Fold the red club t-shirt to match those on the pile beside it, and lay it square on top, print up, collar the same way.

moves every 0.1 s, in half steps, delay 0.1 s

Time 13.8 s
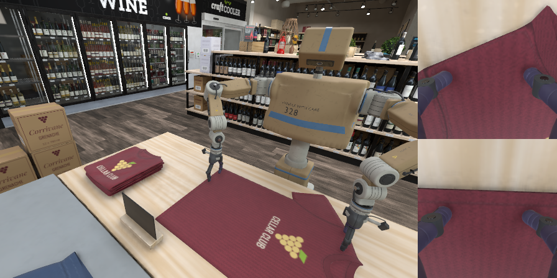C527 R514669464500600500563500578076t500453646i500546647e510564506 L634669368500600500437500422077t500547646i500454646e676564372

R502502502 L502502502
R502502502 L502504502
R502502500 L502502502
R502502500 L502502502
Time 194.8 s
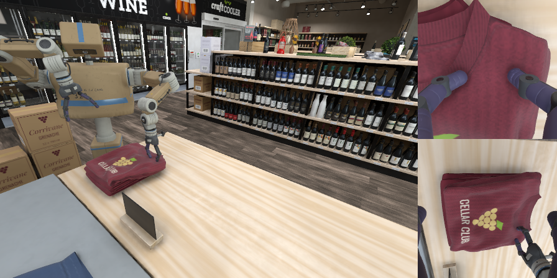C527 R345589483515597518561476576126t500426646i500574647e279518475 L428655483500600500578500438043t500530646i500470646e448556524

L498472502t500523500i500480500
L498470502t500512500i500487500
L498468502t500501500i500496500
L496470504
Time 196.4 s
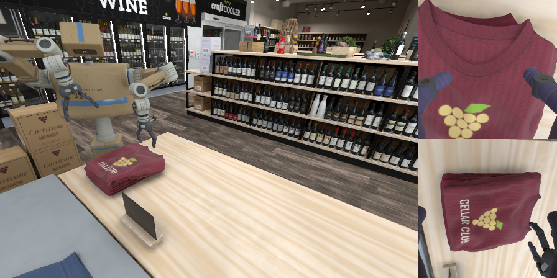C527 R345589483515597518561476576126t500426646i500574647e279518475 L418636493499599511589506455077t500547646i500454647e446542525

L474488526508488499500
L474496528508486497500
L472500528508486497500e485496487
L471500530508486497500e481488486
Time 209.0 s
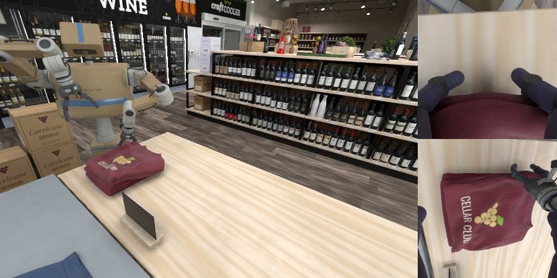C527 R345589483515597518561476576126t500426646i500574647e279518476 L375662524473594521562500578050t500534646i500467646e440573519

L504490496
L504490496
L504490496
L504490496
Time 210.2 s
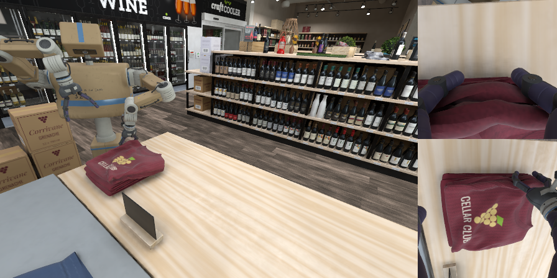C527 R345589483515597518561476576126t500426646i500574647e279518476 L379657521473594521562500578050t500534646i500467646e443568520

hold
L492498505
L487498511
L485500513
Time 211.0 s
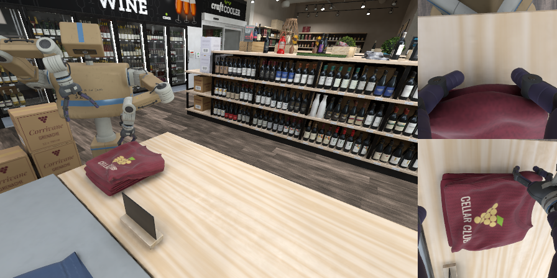C527 R345589483515597518561476576126t500426646i500574647e279518476 L375658524473594522563500578050t500534646i500467646e441570519

L494468503500508500500
L496460504500508500500
L496460504500510498500
L494462502500510498500
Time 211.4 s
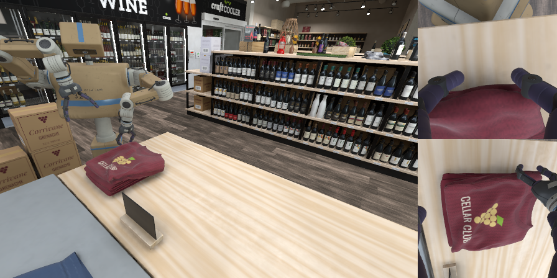C527 R345589483515597518561476576126t500426646i500574647e279518476 L374650524475594523568500574050t500534646i500467646e440565517

L494462502500510500500e491464489
L496460504500510500500e495464494
L498462502500512500500
L507466493498518500500
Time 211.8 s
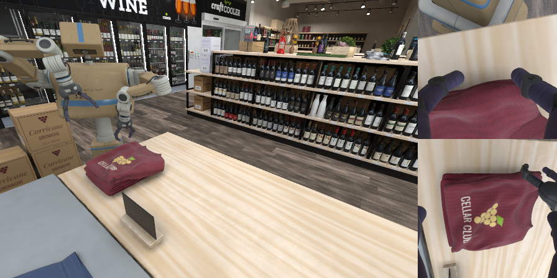C527 R345589483515597518561476576126t500426646i500574647e279518476 L373643524477594524572500569050t500534646i500467646e439559516

L515472483496528500500
L520474480494532500500
L520476480494534500500
L520474480494534500500
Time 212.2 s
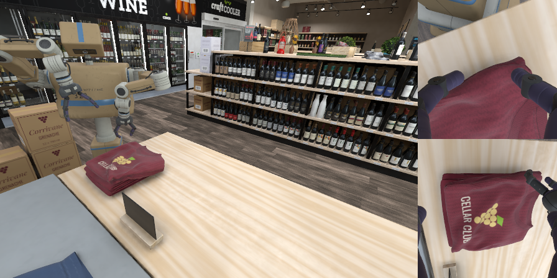C527 R345589483515597518561476576126t500426646i500574647e279518475 L378637520482595525587503550050t500534646i500467646e438551516

L522474480494532500500
L522474480494532500500
L522476480494534498500
L520476480494534498500e488456501
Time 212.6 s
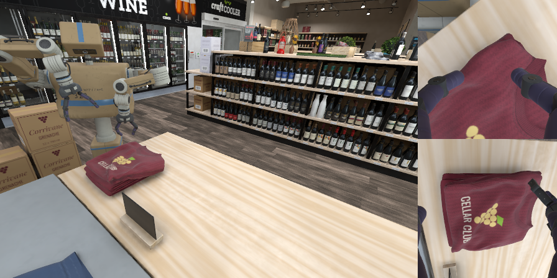C527 R345589483515597518561476576126t500426646i500574647e279518475 L382632516488596525595504530050t500534646i500467646e438547516

L520474480494532500500e486450505
L520474480494532500500e488460505
L522474480494534500500e492470505
L522476480494532500500
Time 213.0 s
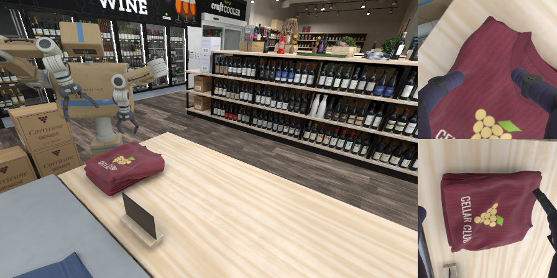C527 R345589483515597518561476576126t500426646i500574647e279518475 L387628511494597523600505505050t500534646i500467646e435538517

L522474480494532500500
L522474482494532498500e489466507
L522474480494534498500e487456511
L520474480494532500500e489466511
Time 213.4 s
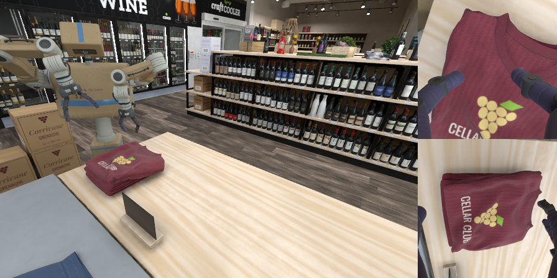C527 R345589483515597518561476576126t500426646i500574647e279518475 L393622505500598519597504477050t500534646i500467646e434529520

L520474482494532500500e495476512
L522474482494534500500e497480510
L522476480494534500500e497482510
L520482478496532500500
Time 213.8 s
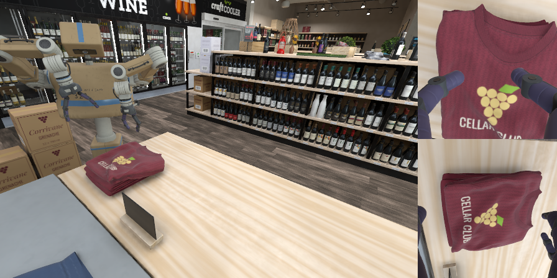C527 R345589483515597518561476576126t500426646i500574647e279518476 L398617501504599514590503456050t500534646i500467646e433525522

L518490477498532498500
L518492475498532498500
L518492475498532500500
L518492477498532500500
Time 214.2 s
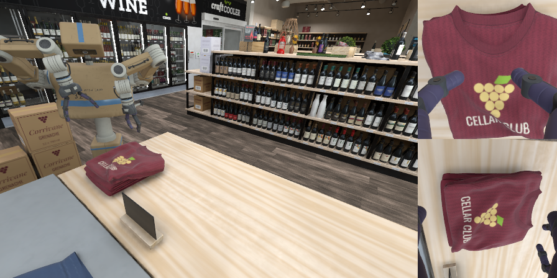C527 R345589483515597518561476576126t500426646i500574647e279518476 L403615495507599511574502433050t500534646i500467646e432523523

L520492478498532498500
L520492476498532498500
L518492475498532500500
L518492475498534500500
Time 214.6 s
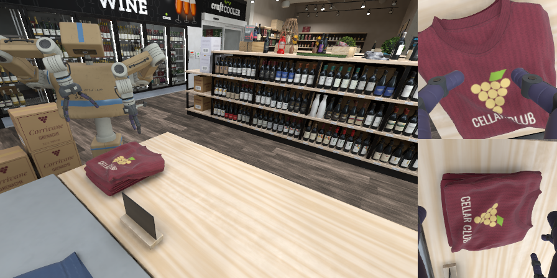C527 R345589483515597518561476576126t500426646i500574647e279518476 L407614490510599509558502419050t500534646i500467646e431522523

L520492476498532498500
L520492476498532498500
L518492477498532500500
L518492477498534500500
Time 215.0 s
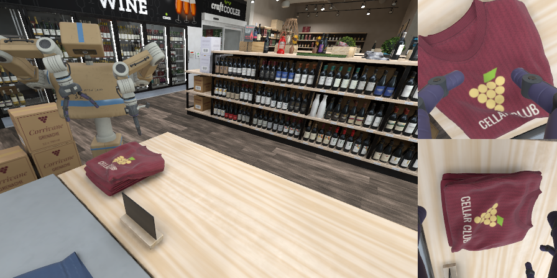C527 R345589483515597518561476576126t500426646i500574647e279518476 L412613484512599506537501407050t500534646i500467646e430521523

L520490476498534498500
L520490476498532498500
L518492475498532500500
L518492477498532500500
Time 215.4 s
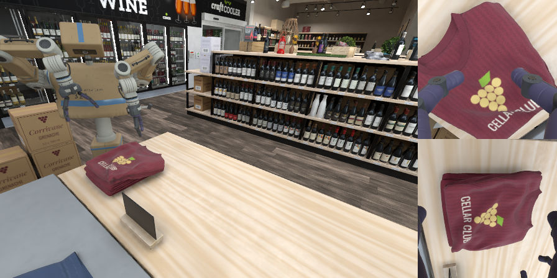C527 R345589483515597518561476576126t500426646i500574647e279518476 L417612478513599502512500401050t500534646i500467646e429520523

L518492477498532500500
L520492476498532498500
L520492476498532498500e503512492
L520490478498532500500e506512495
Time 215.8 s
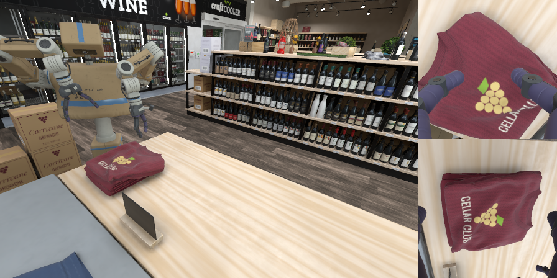C527 R345589483515597518561476576126t500426646i500574647e279518476 L421611472513599498488500401050t500534646i500467646e429520523

L520492478498532500500e504512494
L518492475498534500500e500510494
L518492475498534500500e501512492
L520490476498532498500e503514492
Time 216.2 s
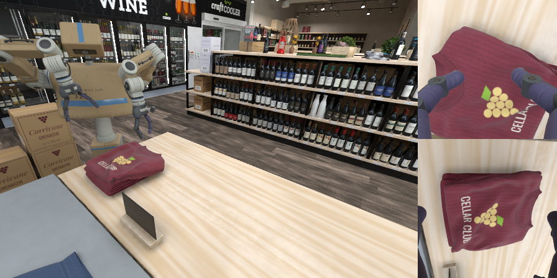C527 R345589483515597518561476576126t500426646i500574647e279518476 L427609466511599494461498408050t500534646i500467646e430523522

L518492477498530498500
L509494489498518500500
L502496498498508500500
hold
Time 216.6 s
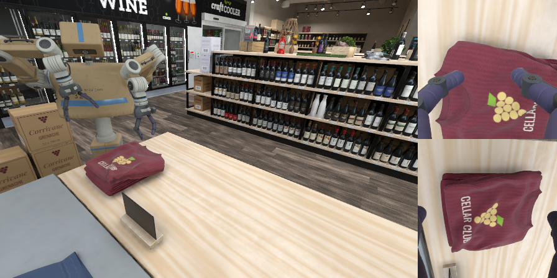C527 R345589483515597518561476576126t500426646i500574647e279518475 L430609462511599491448498415050t500534646i500467646e431524521

hold
L495516508502500500500
L495536512504502502500
L495544514504504504500e519538492
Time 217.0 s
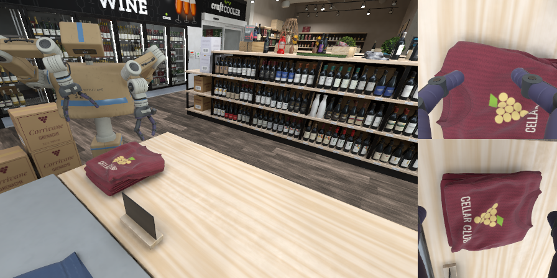C527 R345589483515597518561476576126t500426646i500574647e279518475 L429613463510599492447499415050t500534646i500467646e432526521

L497544516502504504500e521540492
L497542516502504502500
L497542516502504502500
L495542516504504504500
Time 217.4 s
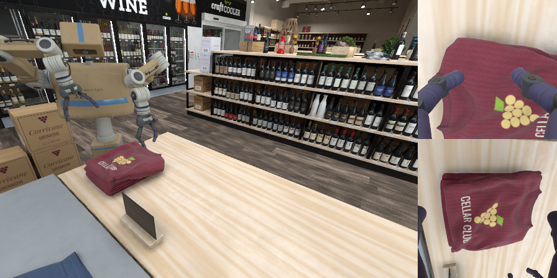C527 R345589483515597518561476576126t500426646i500574647e279518476 L429622466508600494445499417050t500534646i500467646e435531520

L495542516504504504500e515540493
L497544514502504502500e515544493
L497544516502504502500e510536495
L495542516504506504500e504528494
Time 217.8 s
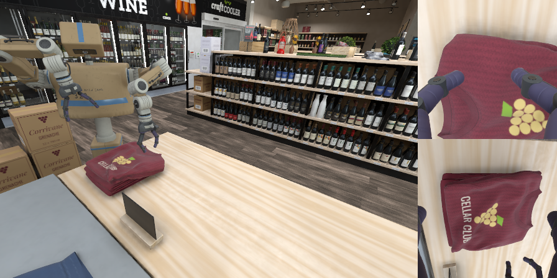C527 R345589483515597518561476576126t500426646i500574647e279518475 L429632469505600496442500418050t500534646i500467646e439538520

L497542516504506504500
L497542514502504502500
L497544516502504502500
L495540514502504504500
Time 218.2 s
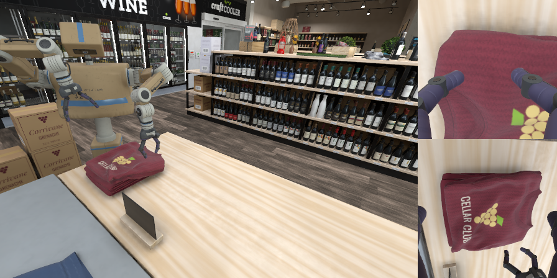C527 R345589483515597518561476576126t500426646i500574647e279518476 L428642472502600498439500420050t500534646i500467646e440544519

L495538514504504504500e506542497
L497522508e502532496
hold
hold
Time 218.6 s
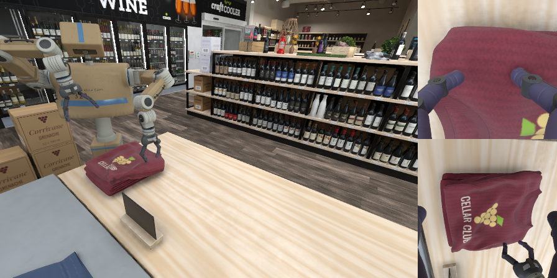C527 R345589483515597518561476576126t500426646i500574647e279518476 L428649473500600500438500422050t500534646i500467646e441551519

L496496504
hold
L498498502
L498502502
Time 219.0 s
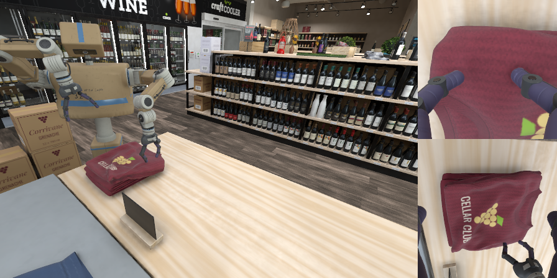C527 R345589483515597518561476576126t500426646i500574647e279518476 L428649474500600500438500422050t500534646i500467646e442551519

L498504502
L498506502
L498506502
L498506502
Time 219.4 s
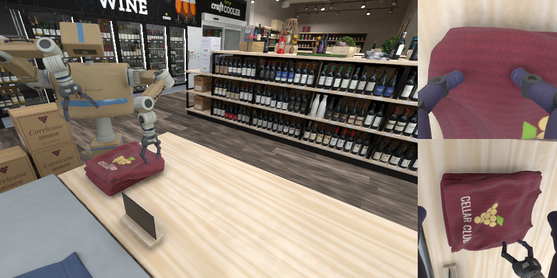C527 R345589483515597518561476576126t500426646i500574647e279518476 L428650474500600500438500422050t500534646i500467646e441552519

L498506502
L498506504
L498506504
L498506502
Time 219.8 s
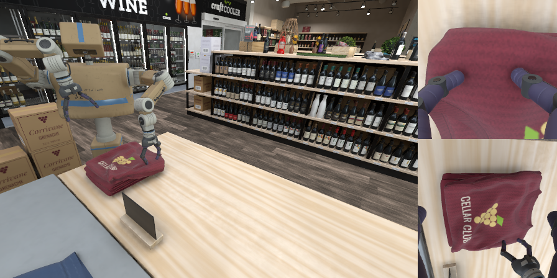C527 R345589483515597518561476576126t500426646i500574647e279518476 L428652474500600500438500422050t500534646i500467646e441553518

L498506502
L498508502
L498508502
L498496502
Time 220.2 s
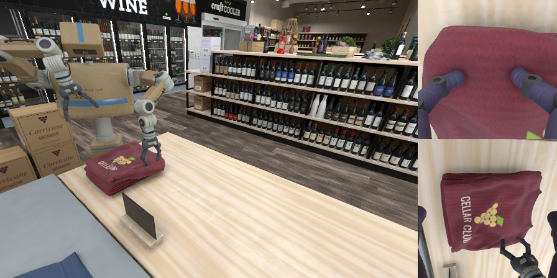C527 R345589483515597518561476576126t500426646i500574647e279518476 L428654474500600500438500422050t500533646i500467646e441555518

hold
hold
hold
hold
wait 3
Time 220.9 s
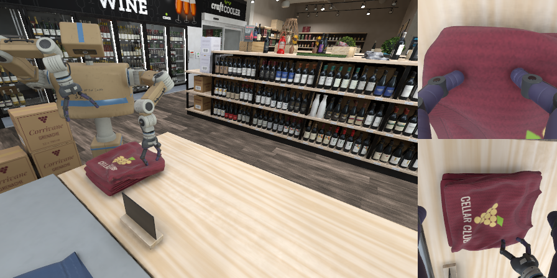C527 R345589483515597518561476576126t500426646i500574647e279518476 L428654474500600500438500422050t500533646i500467646e441555518

L494498505
L489498509
L487498511
L487498511
L489498509
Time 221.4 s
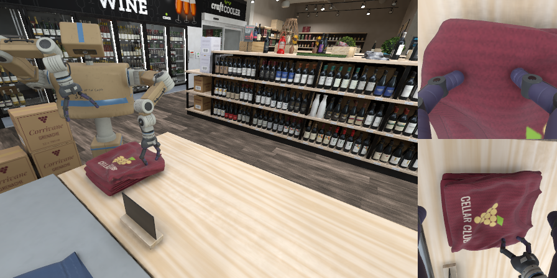C527 R345589483515597518561476576126t500426646i500574647e279518476 L426654475500600500438500422050t500533646i500467646e442554519

L487498509
L487498509
L487498511
L487498511
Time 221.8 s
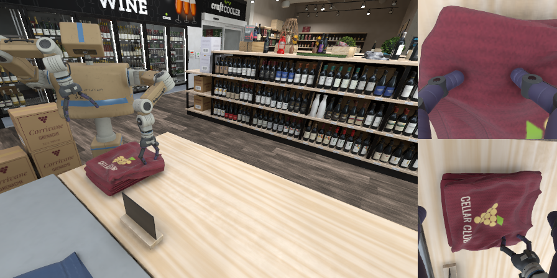C527 R345589483515597518561476576126t500426646i500574647e279518476 L425654476500600500438500422050t500533646i500467646e442554519

L489498509
L489498509
L487496509
L487496511
